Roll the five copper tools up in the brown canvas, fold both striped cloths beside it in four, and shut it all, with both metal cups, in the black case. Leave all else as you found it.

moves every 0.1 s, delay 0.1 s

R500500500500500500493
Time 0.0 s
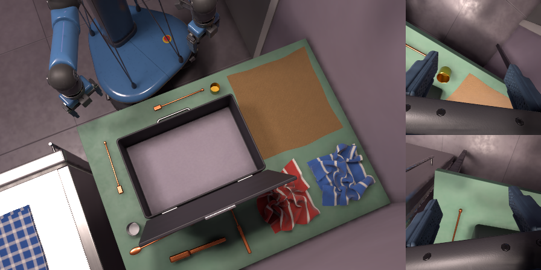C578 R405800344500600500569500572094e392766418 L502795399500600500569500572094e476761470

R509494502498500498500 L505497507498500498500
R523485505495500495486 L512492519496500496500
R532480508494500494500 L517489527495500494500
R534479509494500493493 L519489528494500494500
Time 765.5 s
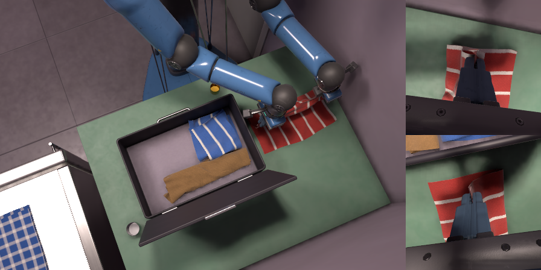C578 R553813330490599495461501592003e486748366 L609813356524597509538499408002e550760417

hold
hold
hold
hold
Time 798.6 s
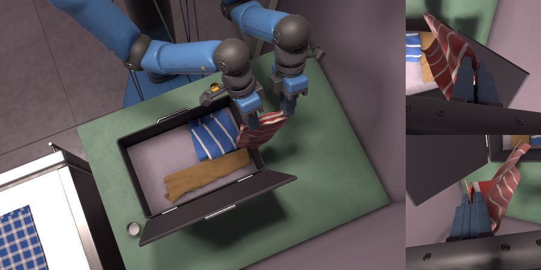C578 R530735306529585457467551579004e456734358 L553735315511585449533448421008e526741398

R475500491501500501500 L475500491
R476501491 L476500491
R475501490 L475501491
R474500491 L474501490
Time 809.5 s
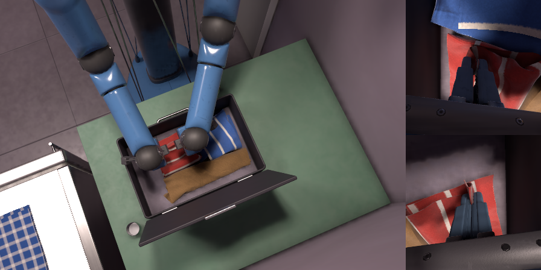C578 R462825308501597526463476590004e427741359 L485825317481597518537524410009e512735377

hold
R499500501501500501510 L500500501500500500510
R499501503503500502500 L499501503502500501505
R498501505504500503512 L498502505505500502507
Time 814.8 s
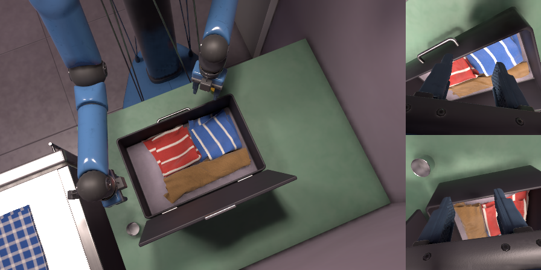C578 R437786268505600504462498592056e424737344 L505786349492598480597503475056e525739440

R491495477 L510498518497486499500
R494495476499500501505 L510498518497486499503
R503497470499500501500 L509499519499485499500
R514499465499500501505 L508500519500484499503
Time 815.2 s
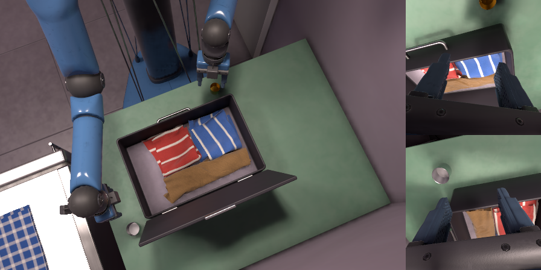C578 R434784257505600502462500592065e424733333 L509785358499597475600501497063e529735450

R519500463499500501500 L509501518500484500500
R518499465499500501500 L508500517500484500500
R511499479 L505500511500490500500
R503499493
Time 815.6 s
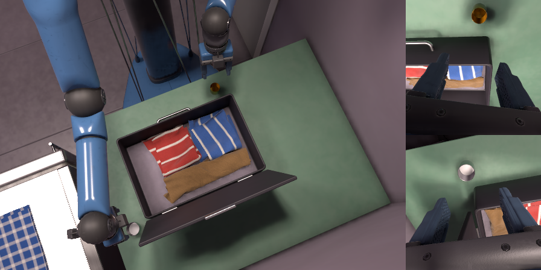C578 R441784242503600502462500592070e428724320 L513785365505597476598500521066e533731456

hold
R499499501
hold
hold
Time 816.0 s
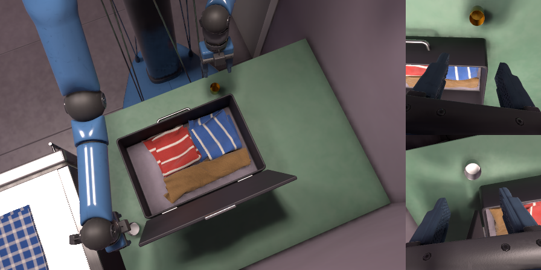C578 R441784242503600501462500592070e428724320 L513785366505597476598500522066e533731456

R501502500 L500502500
R501506500e500507500 L500506500e500507499
R500513500e500515500 L500513500e499515500
R500519500e500520500 L500519500e499520500
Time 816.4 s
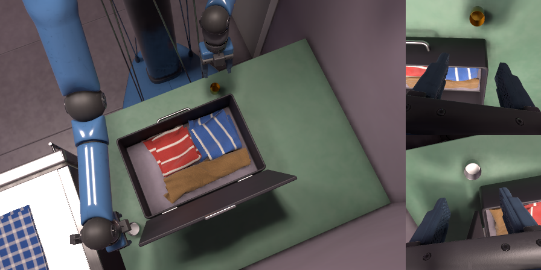C578 R442786242503600501462500592070e428728320 L513788366505597476598500522066e533735456

R500524500e500521500 L500524500e500521500
R500526500e500521500 L500526500e500521500
R500524500e500521500 L500524500e500521500
R500520500e500521500 L500521500e500521500
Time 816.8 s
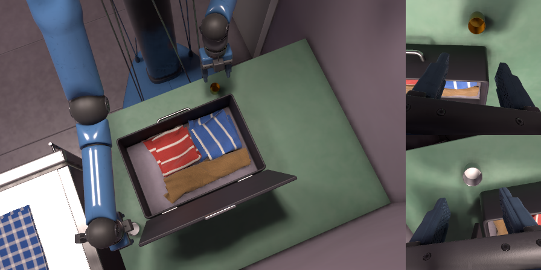C578 R442797242503600501462500592070e428737320 L513799365505597476598500522066e533744456

R500520500e500521500 L500520500e500521500
R500519500e500521500 L500519501e500521500
R500520500e500521500 L500520500e500521500
R500521500e500521501 L500521500e500521499
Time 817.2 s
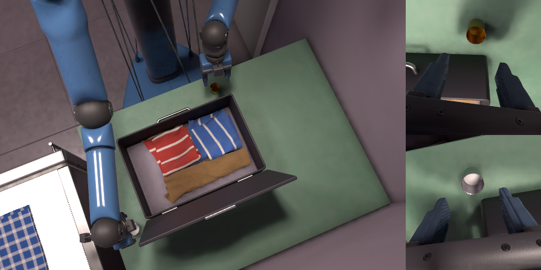C578 R442806242503600501462500592070e428746320 L513808366505597476598500522066e533753456

R500520500e500521501 L500520500e500521500
R500517500e500521501 L500517500e500521500
R500512500e500519500 L500512500e500519499
hold
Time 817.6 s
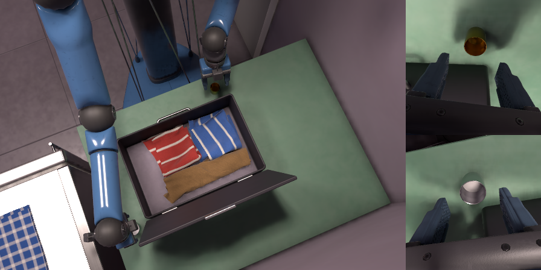C578 R442815241503600501462500592070e428756320 L513816365505597476598500522066e533762456

hold
hold
hold
hold
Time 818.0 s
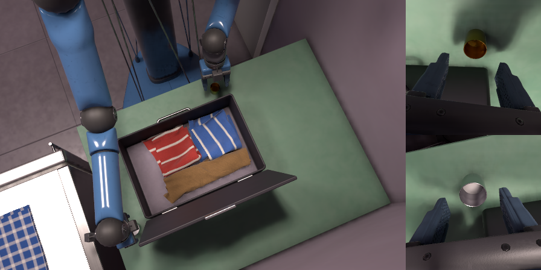C578 R442815242503600501462500592070e428756320 L513817365505597476598500522066e533763456

R500509500500500500497 L499509501500500500497
R501518500 L499518502500500500494
R501521500 L499521502
R502519500 L499520501500500500491
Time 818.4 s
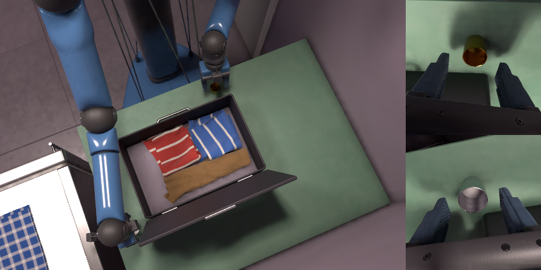C578 R442822242503600502462500592068e428755319 L512823366505597476598500522060e533763456

R501516500500500500496 L499517501
R501513500500500500495 L499513501500500500497
R500511500 L500511500
R500510501 L500510500
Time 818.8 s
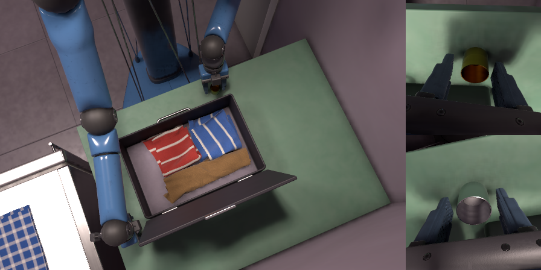C578 R442828241503600502462500592062e428754318 L512830366505597476598500522054e534763456

R500506500 L500506500
R500502500
hold
R500500501500500500474 L500500500500500500474
R500500500
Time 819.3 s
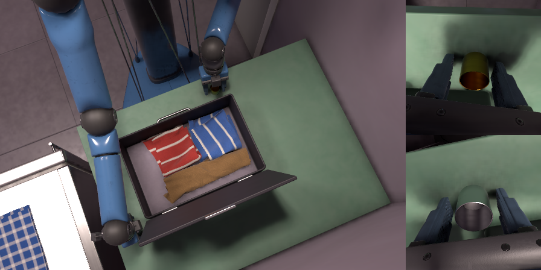C578 R442830242503600502462500592062e428754318 L512831366505597476598500522054e534763455

hold
R500500500
hold
hold
R500500500
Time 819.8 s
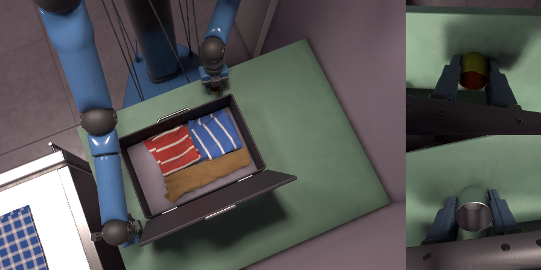C578 R442830242503600502462500592044e428754318 L512831366505597476598500522035e533763455

hold
R500500500500500500491 L500500500500500500492
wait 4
L500501500
hold
hold
R499491500 L499489500
R499482500 L499477499
R498479500 L499473499
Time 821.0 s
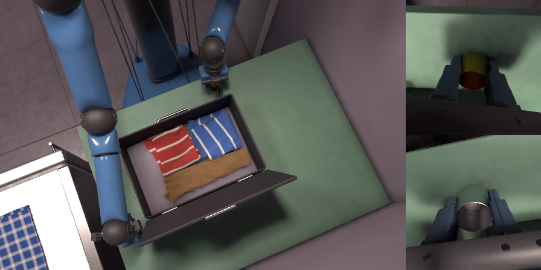C578 R442827241503600501462500592044e428755319 L512828366505597476598500522035e534763456

R498479500 L499473499
R498479500 L499472499
R499479500 L499472498
R498480501499500500500 L497474495500503500500
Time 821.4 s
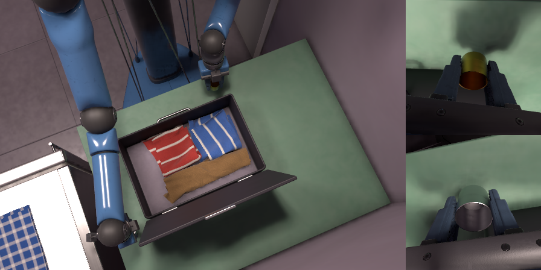C578 R441818241503600501462500592044e428756320 L512816365505597476598500522035e534763455

R496481502 L495474492500505500500
R496482504499500499500 L494474491501506500500
R496482504 L494474491501506500500
R496483503499500499500 L494474491500506500500
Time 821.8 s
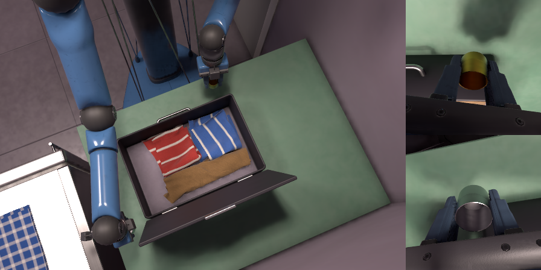C578 R440809243504600499462502592044e427758322 L509804362503597476599500514035e532767449

R496482502 L493476490500506500500
R496482503499500499500 L488485484499510499500
R496482504 L482494477499514499500
R496483504500500499500 L479498475499515499500
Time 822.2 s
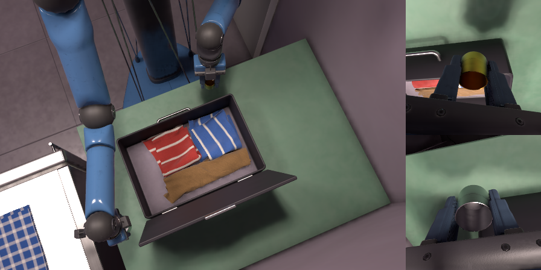C578 R438801244505600498462504592044e426758323 L505796356501597475600499501035e529771438

R497484502499500499500 L479498474498515499500
R498490501 L479499474498515499500
R499496501 L480499475499515499500
L480498476499515499500
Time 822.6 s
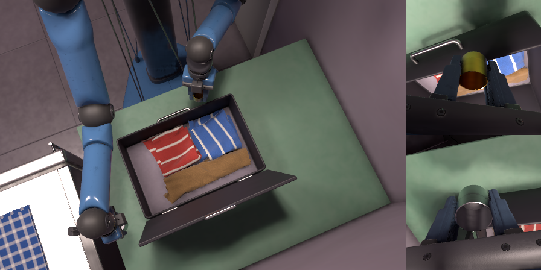C578 R437796245506600497462505592044e425759323 L495795344497596474597497477035e525774425

L480498475498515499500
L479498475498516499500
L479498475499515500500
L477499474500514500500
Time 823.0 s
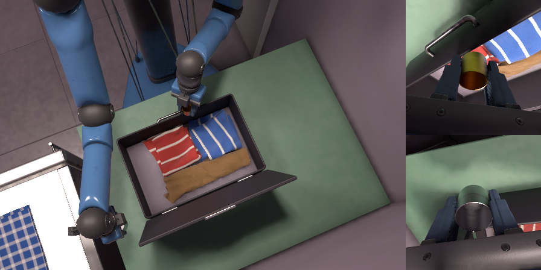C578 R437796245506600497462505592044e425759323 L486794333492596473589495455035e519774412

L475500474501514500500
L473501474501514501500
L473501473501514501500
L473500473501514500500
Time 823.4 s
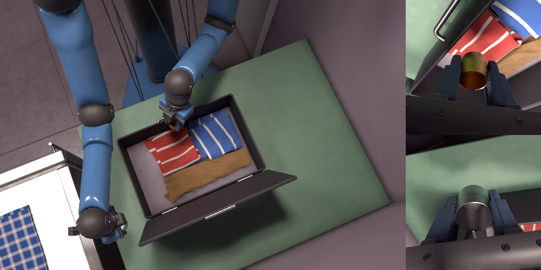C578 R437796245506600497462505592044e425759323 L475795321486596477577496437035e513773398

L473500474501514500500
L474501474502514501500
L474501474502514501500
L474500474501513501500
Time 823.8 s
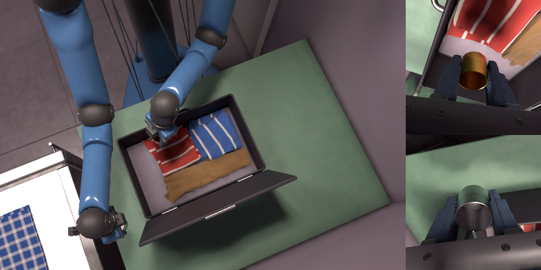C578 R437796245506600497462505592044e425759323 L463796309481597484562499421035e505768384

L475502475501513500500
L479512480500511500500
L483522487500509501500
L486527490500508501500
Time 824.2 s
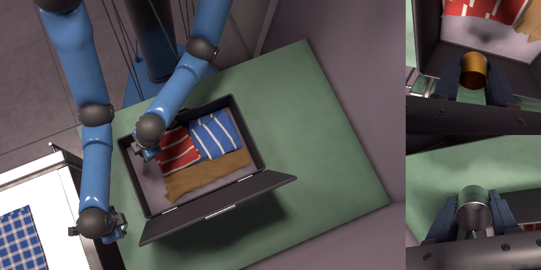C578 R437796245506600497462505592044e425759323 L453800299479597489546500411035e500763374

L488527490499507500500
L493527494499504500500
L498526499
L500526501
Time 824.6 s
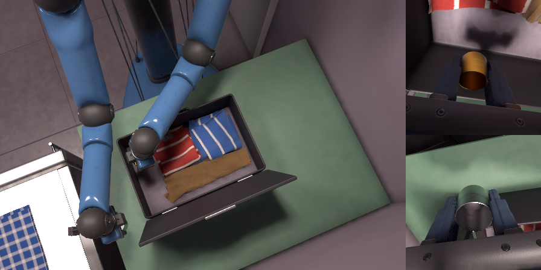C578 R437796245506600497462505592044e425759323 L448812296477597491538500408035e498761372

L501526501
L501526501
L500524501
L500518500
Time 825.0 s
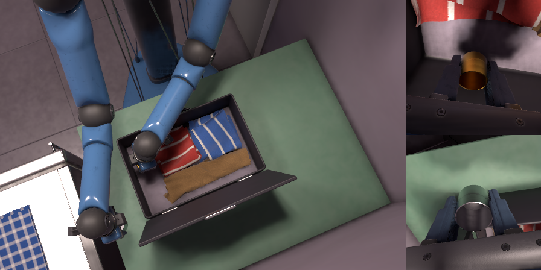C578 R437796245506600497462505592044e425759323 L448824296477597491538500408035e498761372

L500511500
L500508500
L500508501
L500505501
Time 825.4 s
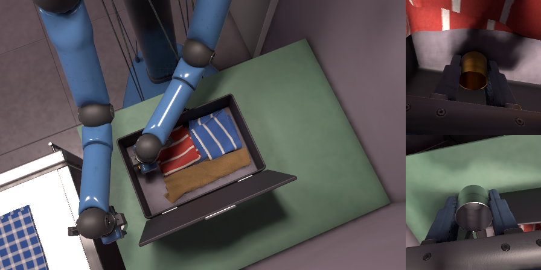C578 R437796245506600497462505592044e425759323 L448829296477597491538500408035e498761371

hold
hold
L500501500
L500502500500500500519
hold
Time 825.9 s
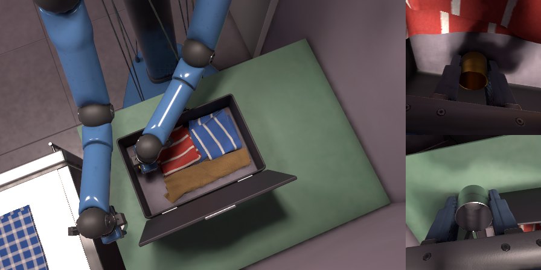C578 R437796245506600497462505592044e425759323 L448830296477597491538500408035e498761371

hold
R500500500
hold
L500498500
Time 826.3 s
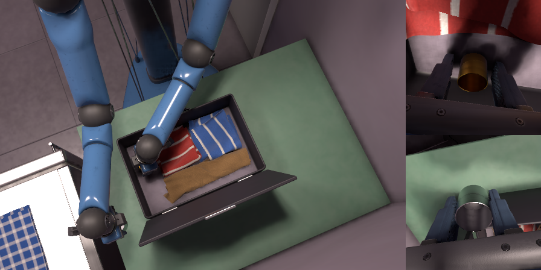C578 R437796245506600497462505592044e425759323 L448831296477597491538500408054e498761371

hold
L501498500
L501497500
L501490501
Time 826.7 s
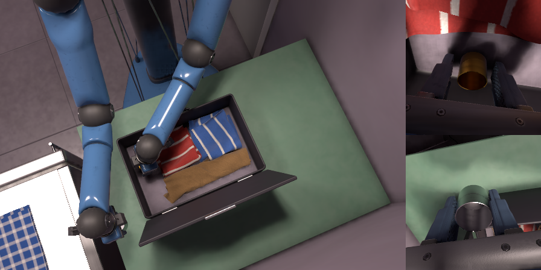C578 R437796245506600497462505592044e425759323 L448830296477597491538500408054e498761371

L501483501
L501479501
L502479501
L502479501
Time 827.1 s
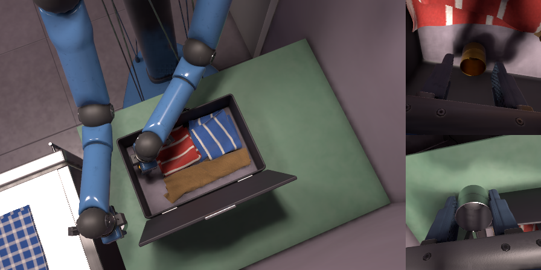C578 R437796245506600497462505592044e425759323 L449821296477597490538500408054e499762373

L502479501
L504477504
L508475507
L510474508
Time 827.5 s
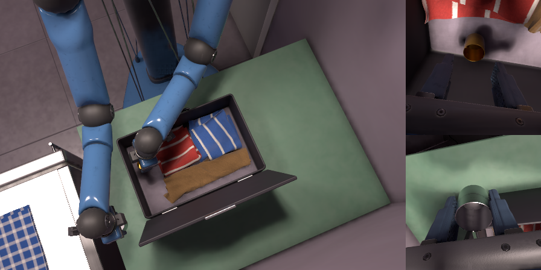C578 R437796245506600497462505592044e425759323 L451811298477597490538500408054e500763374

L509474509
L509474509
L509477508
L505486504
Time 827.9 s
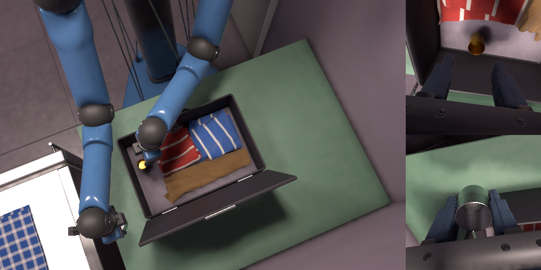C578 R437796245506600497462505592044e425759323 L455799301477597490538500408054e502764376

hold
L500499500
hold
R500499502 L503499501500499499500
R499498508499500499500 L518498509499496498500
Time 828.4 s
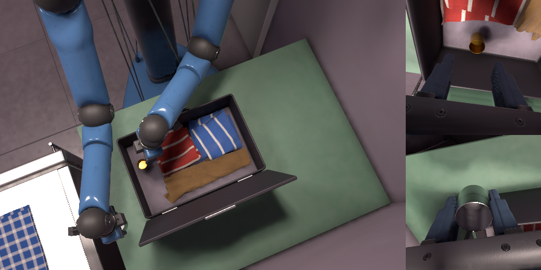C578 R437796245506600497462505592044e425759324 L456798302478597491539500408054e502764376

R497497515497500499500 L533497518497493496500
R497496518496500499500 L540496522497492495500
R497496519497500498500 L541495523497492496500
R496496519497500498500 L541496522497491495500
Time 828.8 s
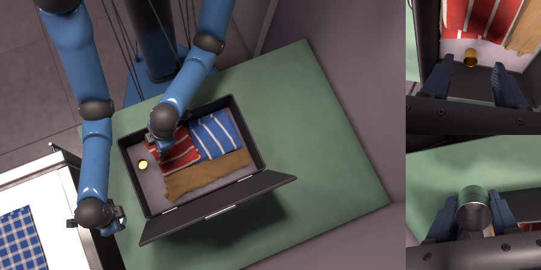C578 R436795251508599492462510592044e424764332 L470797309484598485548494412054e509770388

R498497518497500499500 L541497521497491495500
R505498516498500499500 L541496521497491495500
R512499516498500500500 L541496522498491495500
R515499517 L541498521498491496500
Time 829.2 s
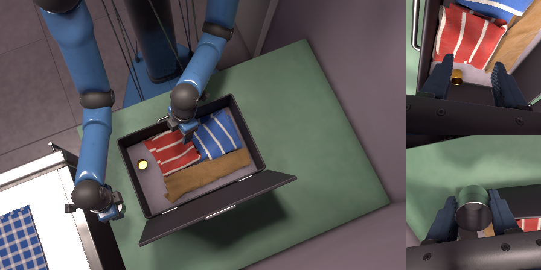C578 R437794259510599488462515591044e424768340 L488795319493597479559486420054e516773401

R516499516499500500500 L542499520498490498500
R516499516498500500500 L541499520498490499500
R515499516 L541499520497490498500
R516501513 L541499520497490498500
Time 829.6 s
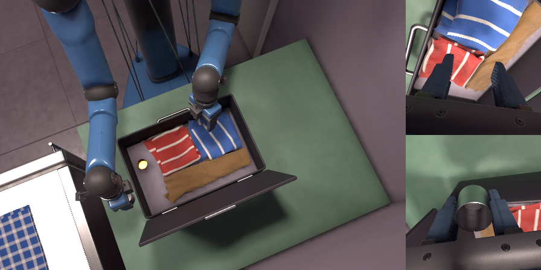C578 R444793266509598485462517591044e425770346 L507794328499597475569482430054e520774414

R519503511 L540499521498491498500
R520503509 L541499520498491498500
R519504509501500500500 L542499520498490498500
R519504510 L541499520498490498500
